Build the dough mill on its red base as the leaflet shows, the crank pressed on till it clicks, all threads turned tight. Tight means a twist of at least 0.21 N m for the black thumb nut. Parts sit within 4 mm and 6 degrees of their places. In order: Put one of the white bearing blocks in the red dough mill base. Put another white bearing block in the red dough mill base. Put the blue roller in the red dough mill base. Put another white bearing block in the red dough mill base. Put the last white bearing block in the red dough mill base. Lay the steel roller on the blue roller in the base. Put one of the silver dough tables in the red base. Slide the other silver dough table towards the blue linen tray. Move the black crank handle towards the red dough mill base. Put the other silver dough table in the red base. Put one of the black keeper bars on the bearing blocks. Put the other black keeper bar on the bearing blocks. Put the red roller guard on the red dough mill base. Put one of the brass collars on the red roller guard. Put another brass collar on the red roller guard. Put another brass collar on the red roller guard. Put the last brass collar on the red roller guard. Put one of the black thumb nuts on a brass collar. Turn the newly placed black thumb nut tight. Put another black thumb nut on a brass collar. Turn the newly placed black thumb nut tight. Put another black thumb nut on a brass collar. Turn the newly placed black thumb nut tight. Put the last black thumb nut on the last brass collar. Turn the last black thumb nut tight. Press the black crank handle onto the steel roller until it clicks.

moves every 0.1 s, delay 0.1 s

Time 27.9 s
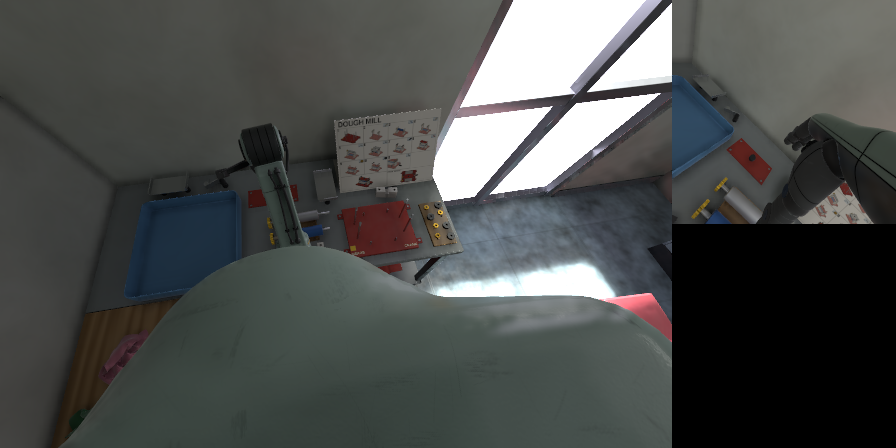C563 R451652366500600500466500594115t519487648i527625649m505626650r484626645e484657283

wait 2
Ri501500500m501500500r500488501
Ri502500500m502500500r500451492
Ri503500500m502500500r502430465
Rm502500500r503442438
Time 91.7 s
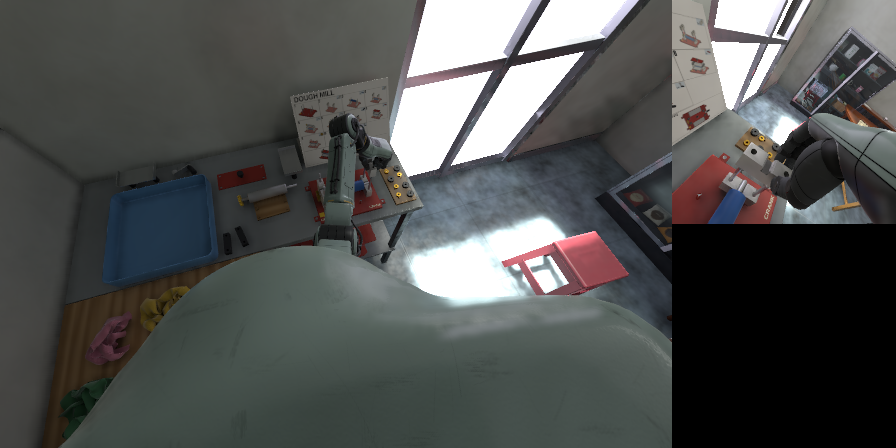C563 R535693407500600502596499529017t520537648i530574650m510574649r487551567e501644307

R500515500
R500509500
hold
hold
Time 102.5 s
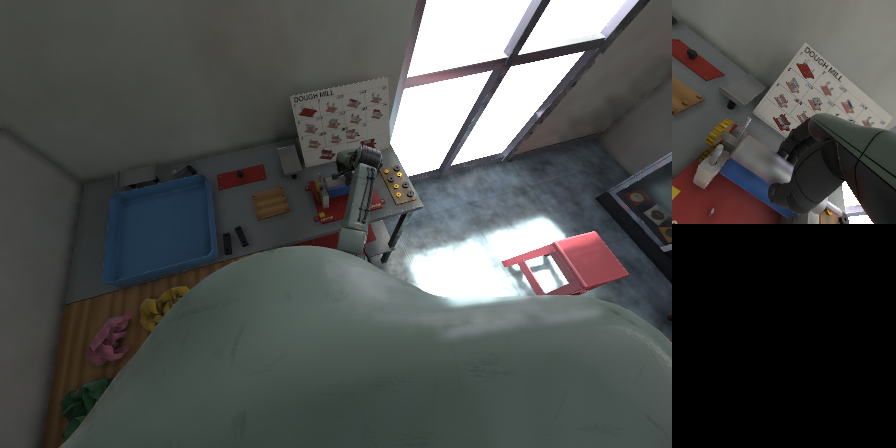C563 R510706406500600500471500596036t520528649i531582650m508583650r487551567e506652294

R500499500500500501500
R500507500
R500515500499501502500
R500517500
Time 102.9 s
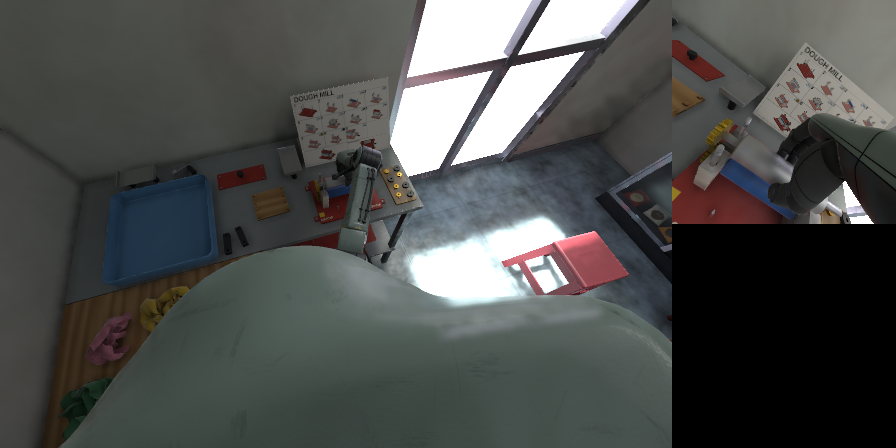C563 R510709406499600500472500596036t520528649i531582650m508583650r487551567e506652294

R500514500
R500507500
hold
Rt503530491i498485496m499487495
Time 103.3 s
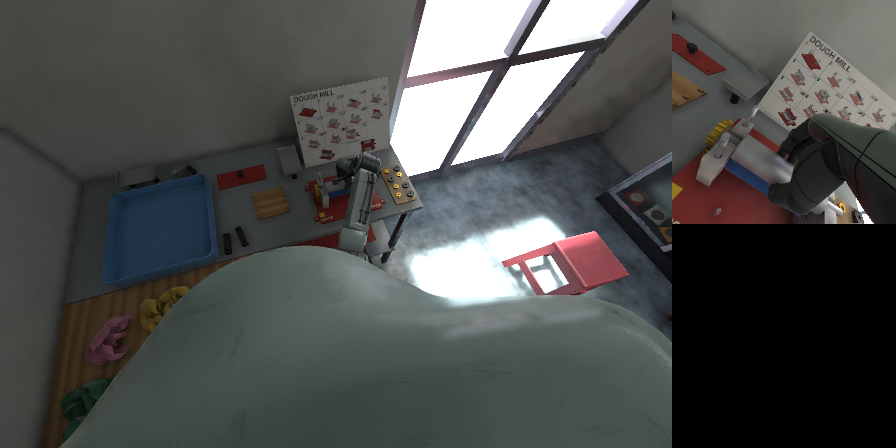C563 R510715406498600499472500596036t519528649i531582650m508583650r487551567e507651295

hold
R500500499t502523494i499489497m500490497
Rt501508498i500496499m500497499
Rt500499500i500501500m500501500
hold
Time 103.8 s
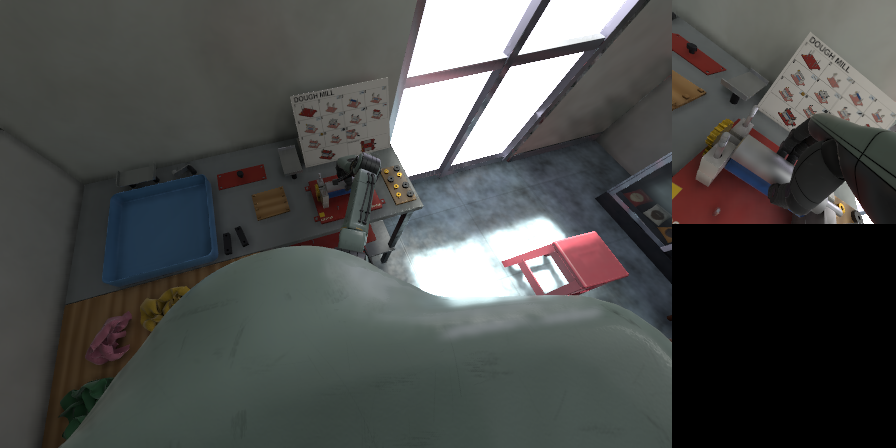C563 R510715406498600499472500596038t519527648i531584650m508584650r487551567e507651295

Rt500499500
Ri500501500m500501500
Rt500498500i500503500m500503500
Rt500494500i500507500m500507500r500499503
Ri500507500m500507500r500497507
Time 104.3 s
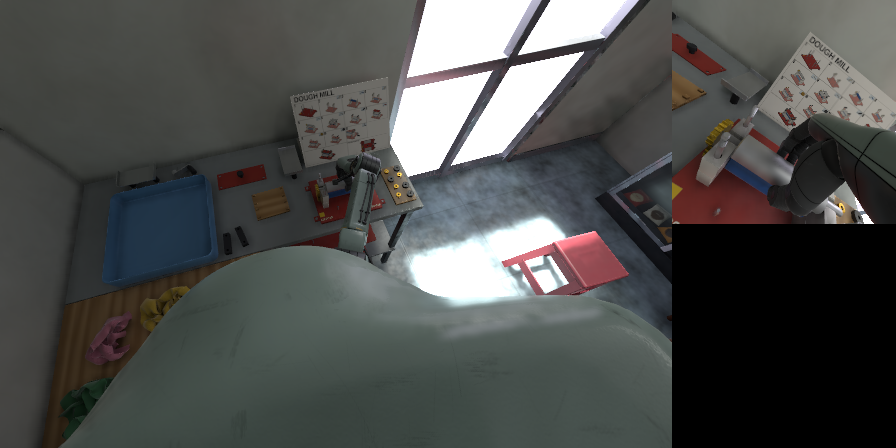C563 R510715406498600499472500596043t519525649i531586650m508587650r487551567e506652295

Rt500497500i500504500m500504500r500497508
Rr500499507
Rr500500505
hold
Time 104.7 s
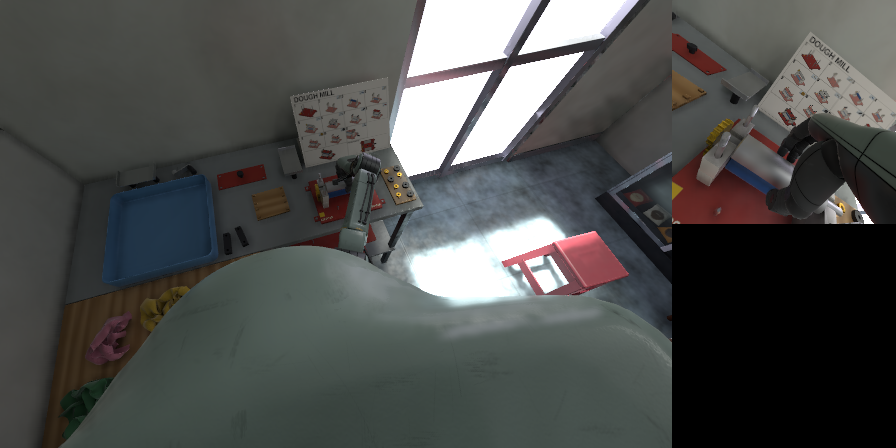C563 R510715406498600499472500596053t519520649i531592650m508592650r487548577e507652295

Rr500500502
R500498500
R500489499501500500500
R501479497502501500500
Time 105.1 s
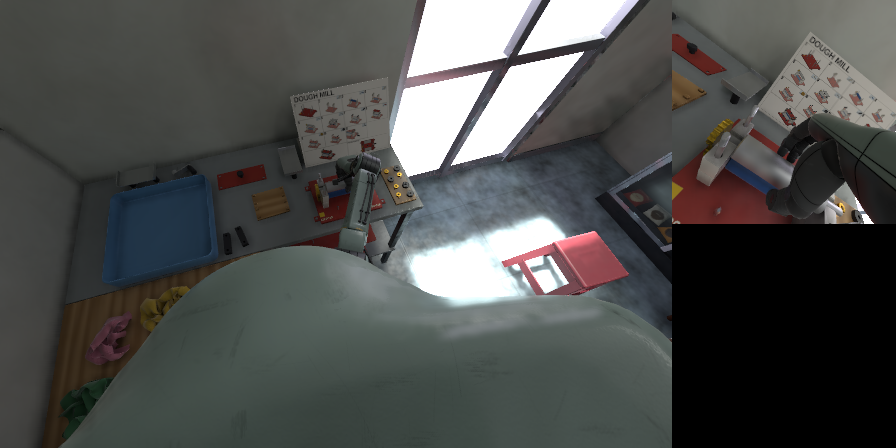C563 R510714406498600499472500596053t519520649i531592650m508592650r487548579e506652294

R503474488504503500500
R505472479506504500500
R506472474508505499500
R508474469510507499500
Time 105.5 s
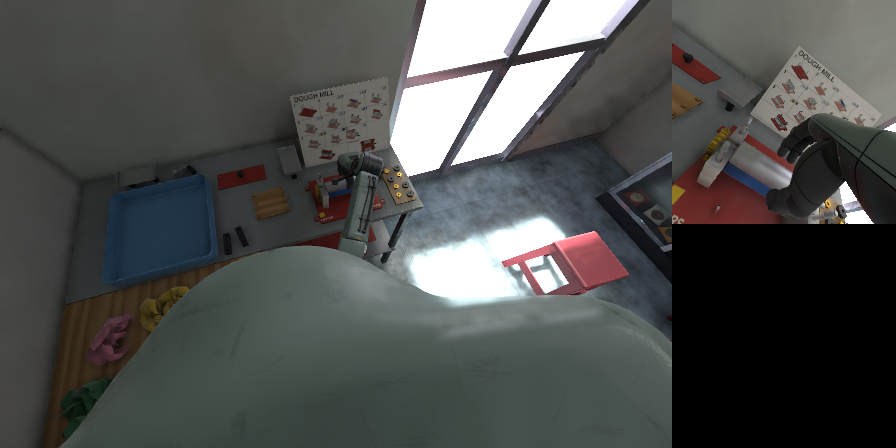C563 R512700398499600510478490597053t519520649i531592650m508592650r487548579e505658282

R509477465511507499500
R509479464511508499500
R509481462512508499500
R509487466511507498500
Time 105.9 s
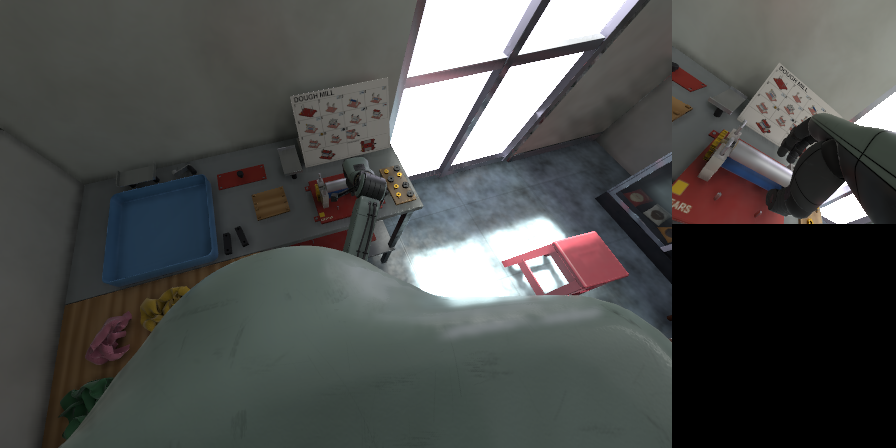C563 R516691385502597525488475596053t519520649i531592650m508592650r487548579e500664259

R506496475508505498500
R503502486504503499500
hold
hold
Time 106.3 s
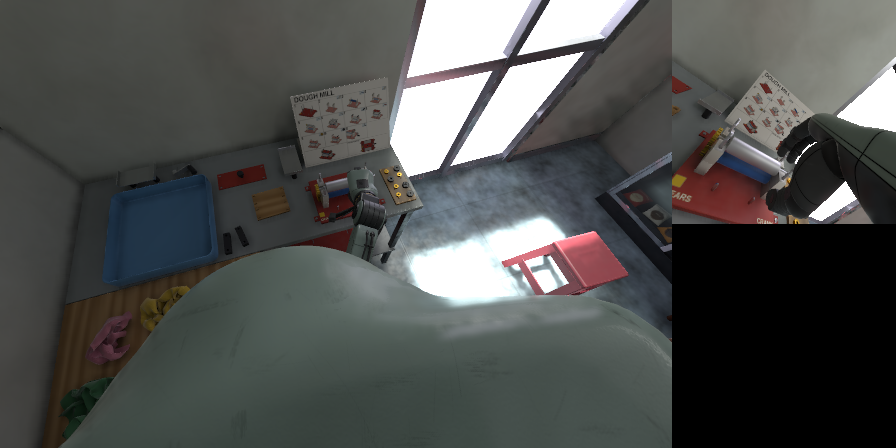C563 R518689377506594535494466594053t519520649i531592650m508592650r487548579e497665249

hold
R500500499
hold
hold
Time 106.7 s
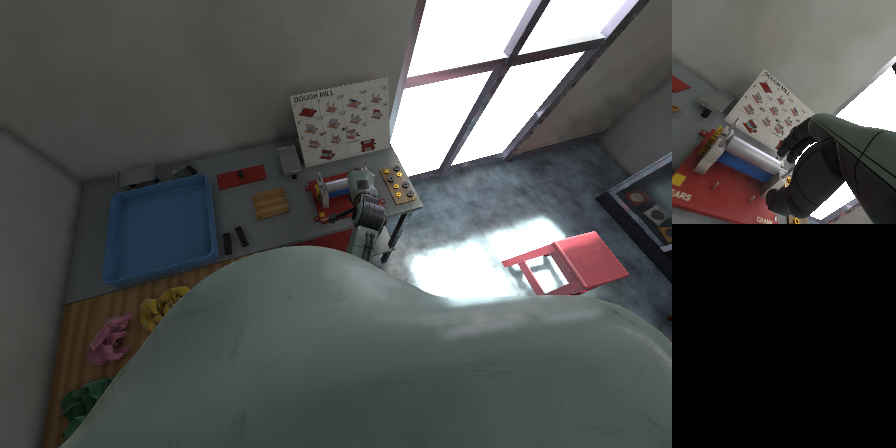C563 R518689376506594534494466594053t519520649i531592650m508592650r487548579e497665248

R501501500
hold
hold
hold
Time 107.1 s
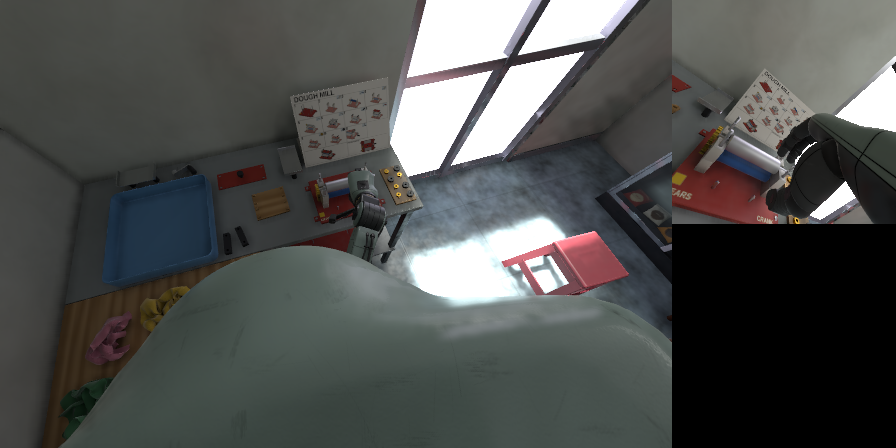C563 R518690376506594534494466594053t519520649i531592650m508592650r487548579e497665248

B500500496
B500500485
B500500470
R501500500 B500500458
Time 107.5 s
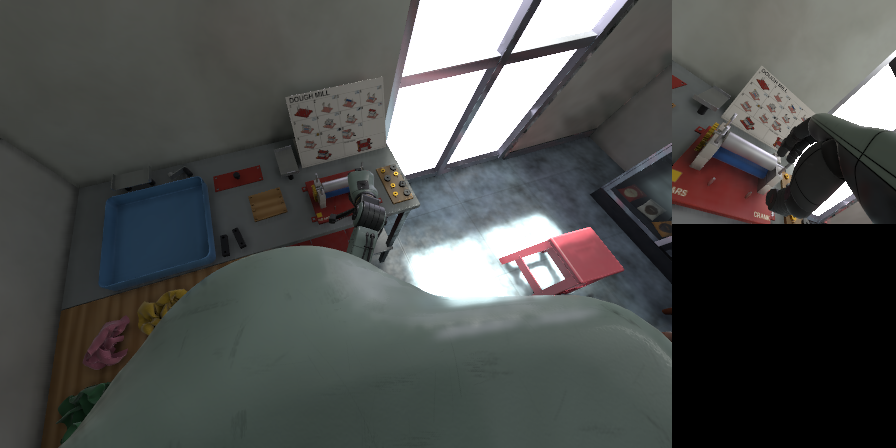C563 R519690376506594534494466594053t519520649i531592650m508592650r487548579e497665248

B500500451
B500500451
B500500458
B500500469
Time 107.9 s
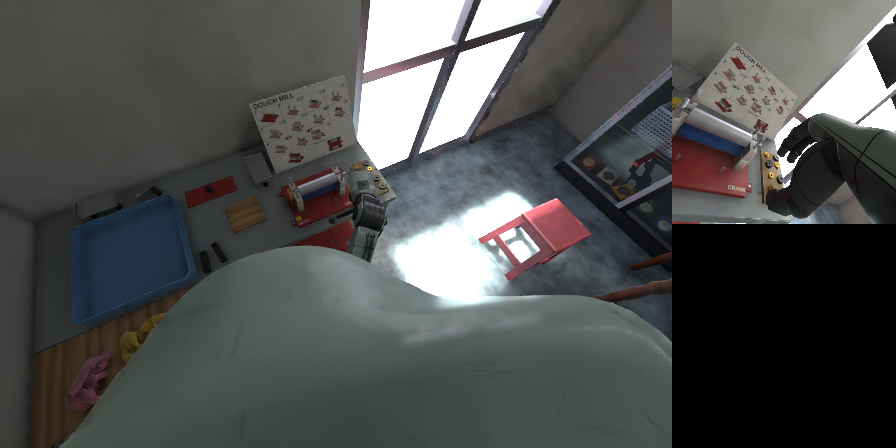C563 R518690376506594534494466594053t519520649i531592650m508592650r487548579e497665248

B500500484
R499500500 B504500496
B512500501
B523500501
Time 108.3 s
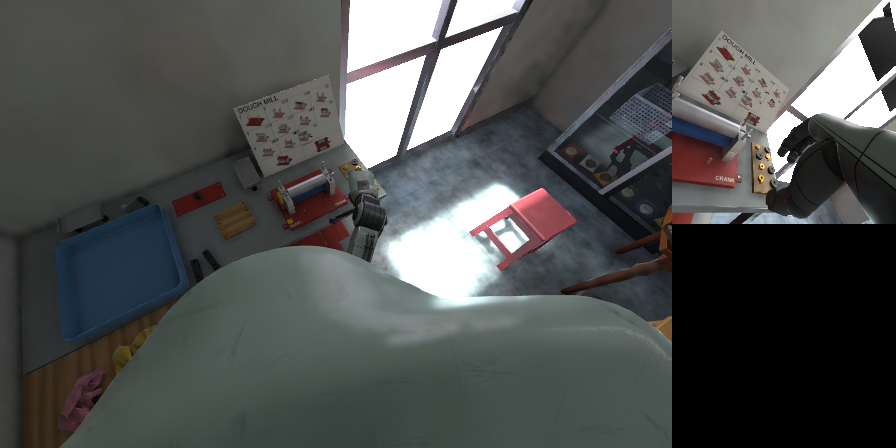C563 R518689377506594535494466594053t519520649i531592650m508592650r487548579e497665248

B534500501
B543500501
B549500500
B554500500
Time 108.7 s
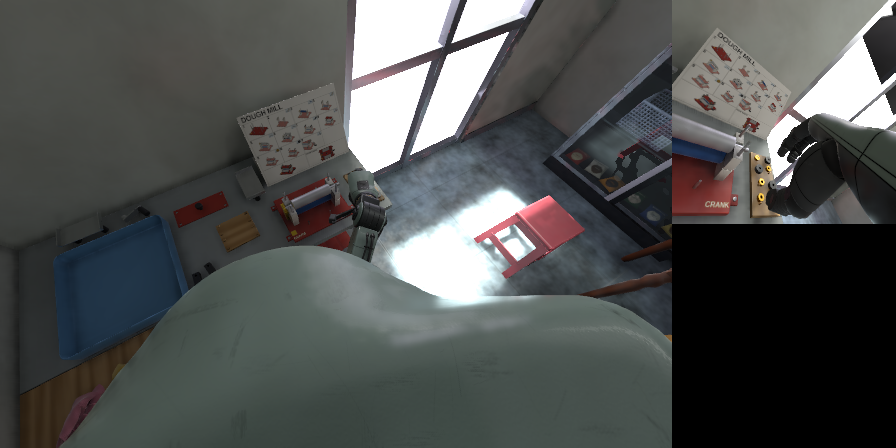C563 R518690376506594534494466594053t519520649i531592650m508592650r487548579e497665248

B556500500
B556500500
B554500500
B549500500
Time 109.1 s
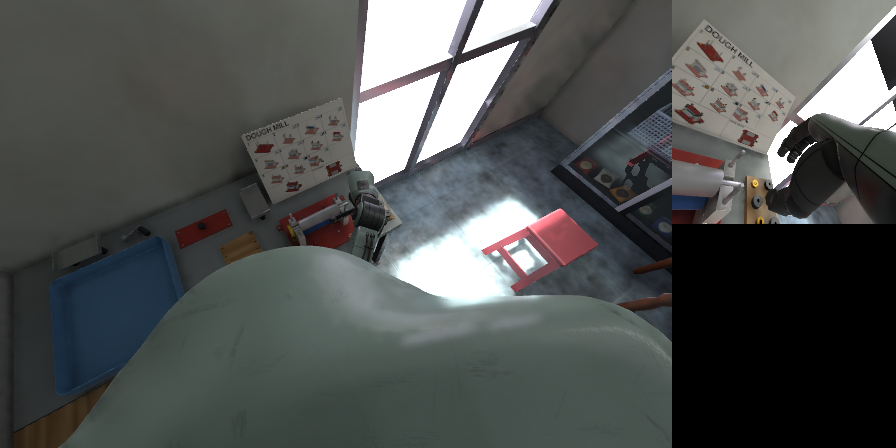C563 R519690376506594534494466594053t519520649i531592650m508592650r487548579e498665245

R500499499 B542500499
B534500499
B524500500
B513500500
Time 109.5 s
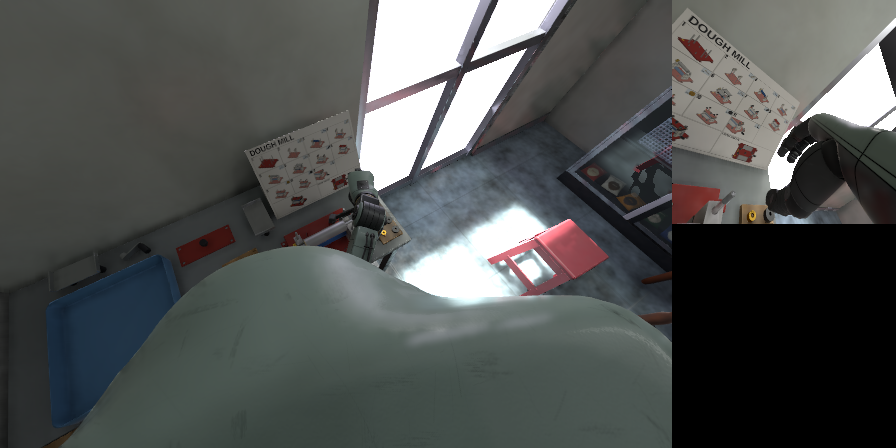C563 R519690376506594534494466594053t519520649i531592650m508592650r487548579e497665247

B504500502
B499500508
B499500518
B500500527
